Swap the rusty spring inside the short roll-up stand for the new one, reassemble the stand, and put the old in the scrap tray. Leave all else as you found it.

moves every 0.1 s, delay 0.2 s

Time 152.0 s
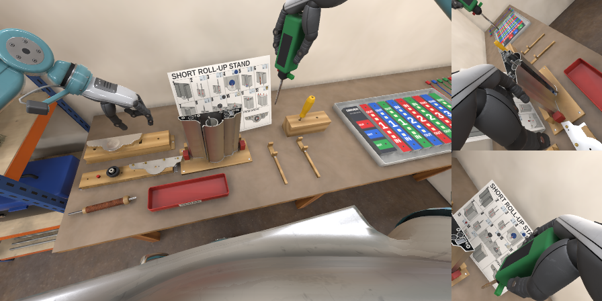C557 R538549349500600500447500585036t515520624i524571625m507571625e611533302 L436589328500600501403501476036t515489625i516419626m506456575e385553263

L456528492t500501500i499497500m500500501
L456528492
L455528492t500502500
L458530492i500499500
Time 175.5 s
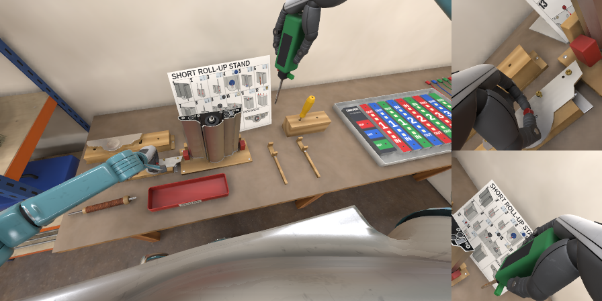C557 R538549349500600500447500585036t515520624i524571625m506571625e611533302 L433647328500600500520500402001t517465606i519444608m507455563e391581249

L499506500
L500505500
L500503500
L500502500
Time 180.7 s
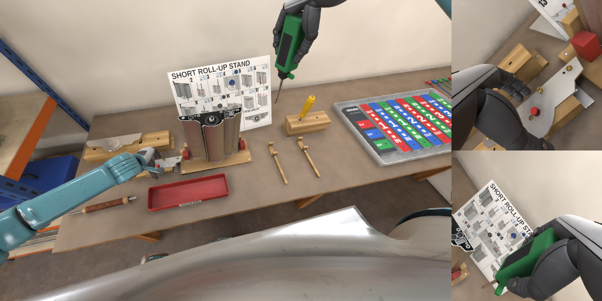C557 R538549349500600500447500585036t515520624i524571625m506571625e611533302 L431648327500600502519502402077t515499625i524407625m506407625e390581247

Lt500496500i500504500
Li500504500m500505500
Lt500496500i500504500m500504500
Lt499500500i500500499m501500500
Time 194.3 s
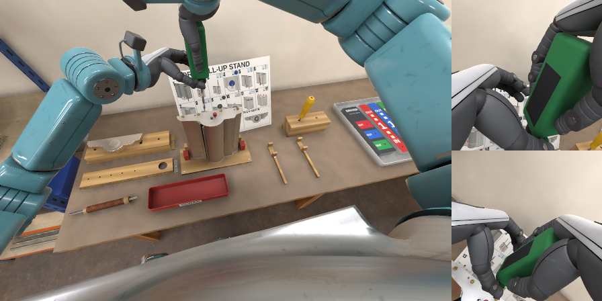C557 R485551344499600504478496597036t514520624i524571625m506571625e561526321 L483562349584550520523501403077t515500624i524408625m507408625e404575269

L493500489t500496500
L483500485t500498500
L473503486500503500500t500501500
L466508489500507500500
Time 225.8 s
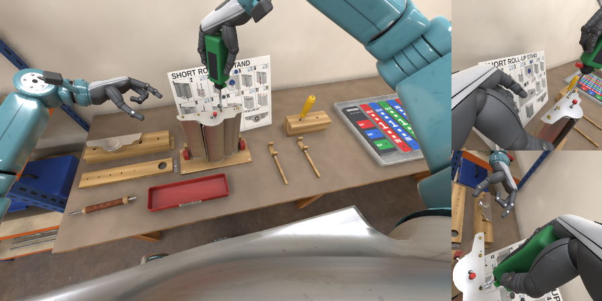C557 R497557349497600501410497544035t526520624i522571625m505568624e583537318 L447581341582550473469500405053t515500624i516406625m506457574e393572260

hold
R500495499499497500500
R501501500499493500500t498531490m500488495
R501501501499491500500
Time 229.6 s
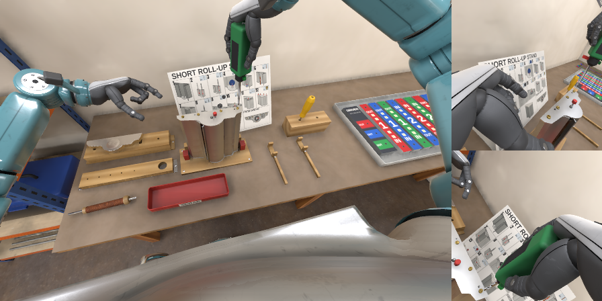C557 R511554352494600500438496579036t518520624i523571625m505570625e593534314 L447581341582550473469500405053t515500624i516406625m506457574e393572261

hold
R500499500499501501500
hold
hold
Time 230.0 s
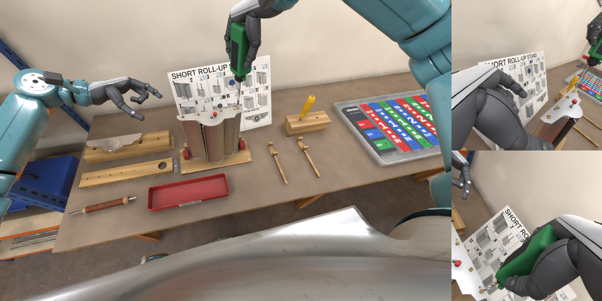C557 R510554352493600499439497579036t518520624i523571625m505570625e593534314 L447581341582550473469500405053t515500624i516406625m506457574e393572261

R500501499 Lt500495498i500506496
R500503499 Lt500493495
R500504499 Lt500493493i500507493
R500505499 Lt500496494i500505493
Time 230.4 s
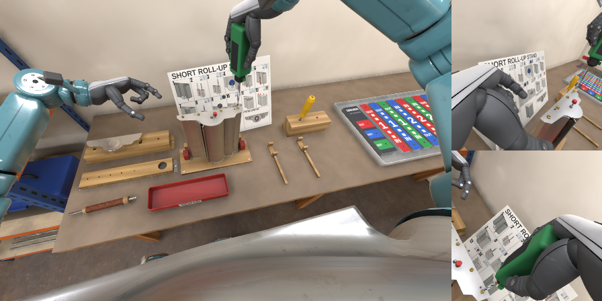C557 R510554352493600499440497580036t518520624i523571625m505570625e593534314 L447581341582550473469500405048t515497623i516411623m506457574e393572261

R500506499 Lt500495491i500504492
R500507500 Lt500495491i500504492
R500507500 Lt500495492i500504493
R500509500 Lt500495495i500505495
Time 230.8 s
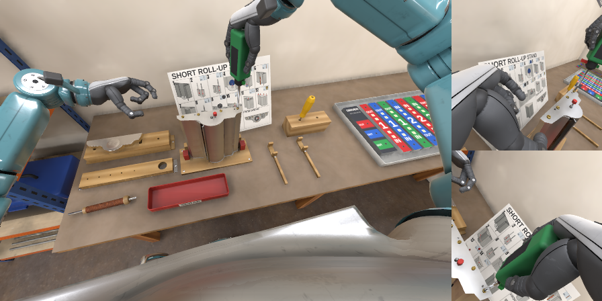C557 R510556352493600499440496580036t518520624i523571625m505570625e594536314 L447581341582550473469500405036t516489613i516418614m506457574e393572261

Lt500495497i500505497
Lt501495498i501504499
Rt501532490 Lt501495499i501505500
Lt501496500i501505500
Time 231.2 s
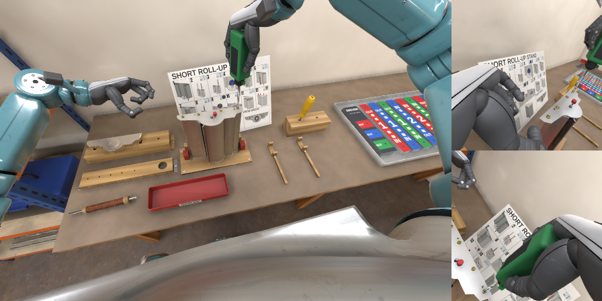C557 R510557352493600500440496580036t517519624i523570625m505570624e594536314 L447581341582550473469500405027t516482607i516424607m506457574e393572261

Li500505500
Lt500498500i500505500
Li500505500
Lt500497500i500505500
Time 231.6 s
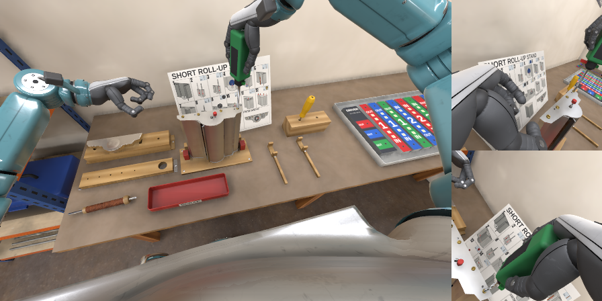C557 R510557352493600500440496580036t518519624i523570625m505570624e594536314 L447581341582550473469500405019t517478606i517430607m506457574e393572261

Lt501497500i501505500
Re502500499 Lt501496500i501505500
R500508500 Lt501496500i501505500
Lt500496500i500505500
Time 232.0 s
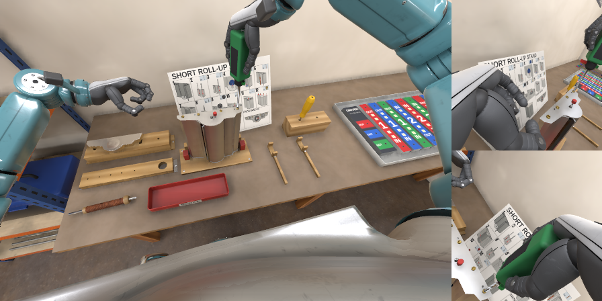C557 R510557352493600500440496580036t518519624i523570625m505570624e594536314 L447581341582550473469500405013t517475606i518436608m506457574e393572261

R501508501t502532490 Lt500496500i500505500
Lt500496500i500505500
Lt500496500i501505500
R500508500 Lt500496500i501505500
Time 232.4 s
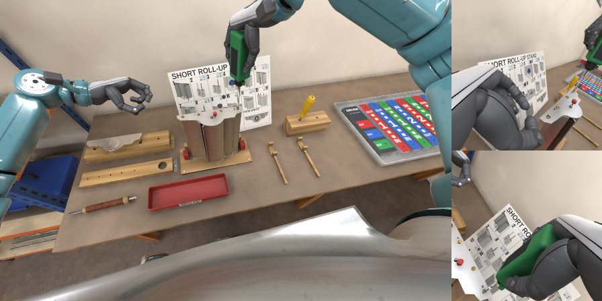C557 R510557352493600500440496580036t518519624i523570625m505570624e594536314 L447581341582550473469500405005t518470606i518442608m506457574e393572261

Lt500496500i501505500
Lt500496500i500503500
Lt500496500
R500508500 Lt500496500
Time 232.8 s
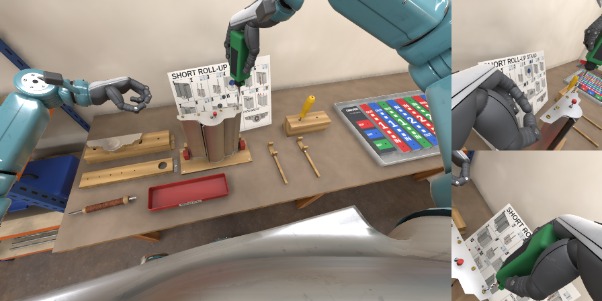C557 R510557352493600500440496580036t518519624i523570625m505570624e594536314 L447581341582550473469500405000t518465607i519448608m506457574e393572261

Lt500496500
Lt500495500
R501508500 Lt500499499i500502499
Lt501498498i501503498m500500498
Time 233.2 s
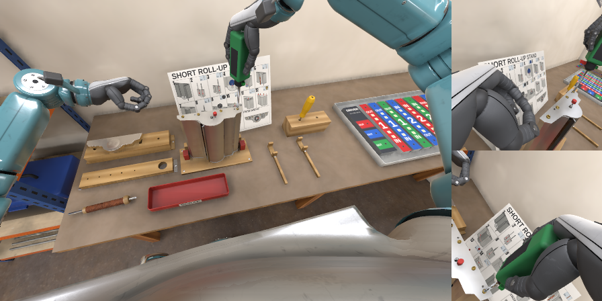C557 R510557352493600500439496580036t517519624i523570625m505570624e594536314 L447581341582550473469500405000t517461607i519448608m506457574e393572261

Rt505532490 Lm500500497
R501508501 Lm500500497
Lt500498499m500500497
Lm500500497
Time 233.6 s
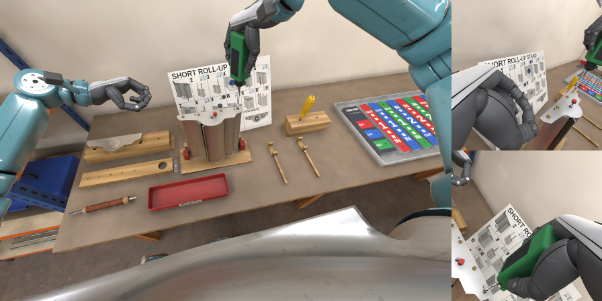C557 R510557352493600500439496579036t514519624i524570625m505571624e595536314 L447581341582550473469500405000t518460606i520449608m507457572e393572261

Rt511532491i497485496
hold
Rt514532490
Lt500499499i500502499
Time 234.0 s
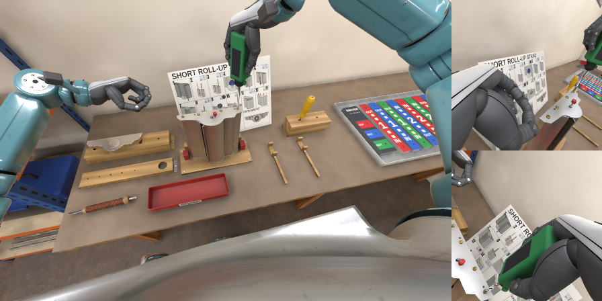C557 R510557352492600499438495578036t511520624i523569625m506572625e595536314 L447581341582550473469500405000t518460606i520449608m507457569e393572261

hold
Rt515533490m499482493
Lm500499499
hold
Rt516533489i498484495
Li500501499
R501506501499499499500
R501502501499492499500t517533489
R500499501499489499500
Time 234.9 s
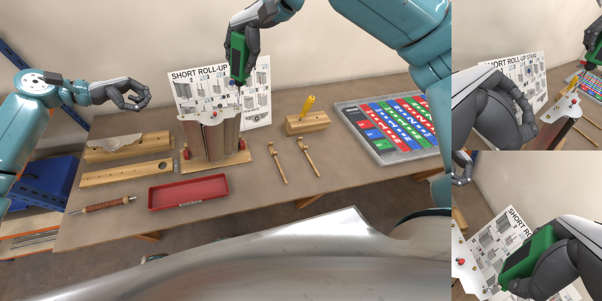C557 R510557352492600499438496578036t513519624i523569625m506572625e595536314 L447581341582550473469500405000t518461606i519449607m507456568e393572261

R500497500500489500500
R499495499500490500500
R499494499499491500500
R499494499499491501500t509532490m500485495
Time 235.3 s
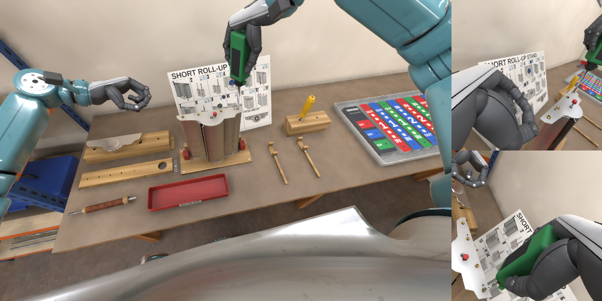C557 R510557352494600498426497567036t519519624i523570625m506570624e595537313 L447581341582550473469500405000t518461606i519449607m507456568e393572260

R499493498500491501500
R499493498500493500500t505532490
hold
Rt501531491i499482495
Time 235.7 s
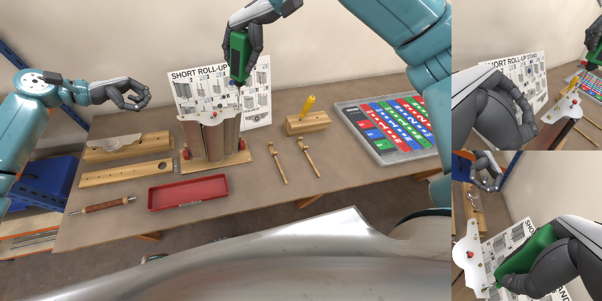C557 R510557352494600497417497555035t524520624i522571625m506569624e594537313 L447581341582550473469500405000t518461606i519449607m507456568e393572260

Rt498531491m500488495
hold
R500499500t496531491
R501498499
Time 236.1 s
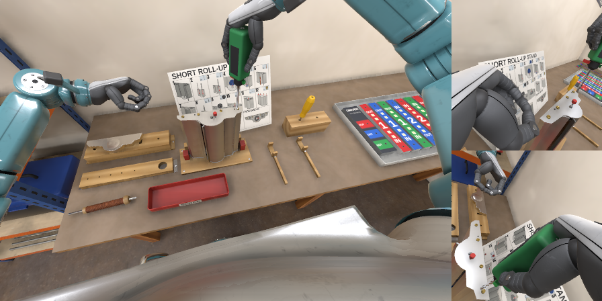C557 R510555352494600497415497553034t528520624i522571625m506567624e594537314 L447581341582550473469500405000t518461606i519449607m507456568e393572261

R503497500
R508495502500502500500t496532491
R517493504500504500500
R526493506500506500500t495532490
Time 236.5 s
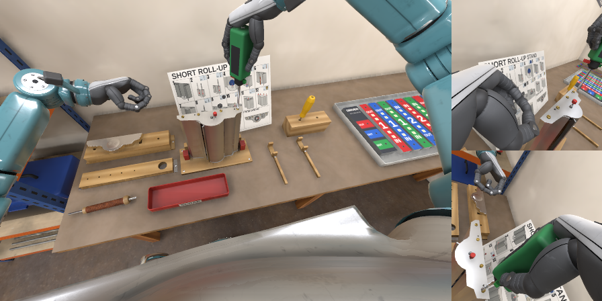C557 R511555352494600497415497553035t526520624i522571625m506567624e594537314 L447581341582550473469500405000t518461606i519449607m507456568e393572261

R534494508500507500500e523496486
R540496510500508500500 L501500500500499501500
R543496510501509500500t495532490 L505500500500498504500
R543497510501510500500 L510499499500497508500
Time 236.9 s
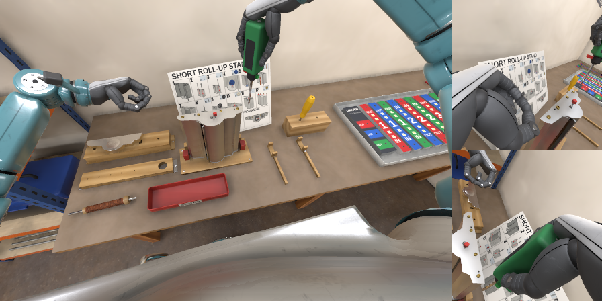C557 R521553354494600497420497560035t524520624i522571625m506568624e601536310 L447581341582550473469500405000t518461606i519449607m507456568e393572261

R543496510501509499500 L516498499501495512500
R543496510500509499500 L519497499501493515500
R543498512500509500500 L521497499501492516500
R543501515501509500500 L522497499501493517500
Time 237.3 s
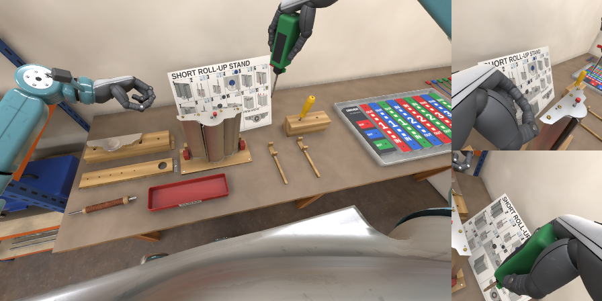C557 R540552359494600499429496570035t522520625i522571625m506569625e611536302 L451582341577559477474497404000t518461606i519449607m507456568e391571260

R543504517501509500500t496531490 L522498499501493517500
R543505519500508499500 L522498499501492516500i500502499
R544506519500508499500 L522498499501492516500
R543506519501508500500e507499491 L522498499501493517500
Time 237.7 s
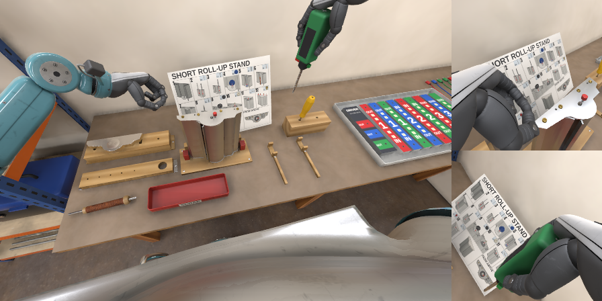C557 R558552365493600501439495579035t521520625i522571625m506569625e617536296 L459581341562577486486493401000t518461606i519449607m507456568e390565263

R544506520501508500500e505497494 L523498499501493517500
R543506520501508499500 L523498499501492516500e520484524
R542507519501508499500 L522499500501492516500
R540510518501508500500 L522498500501493517500
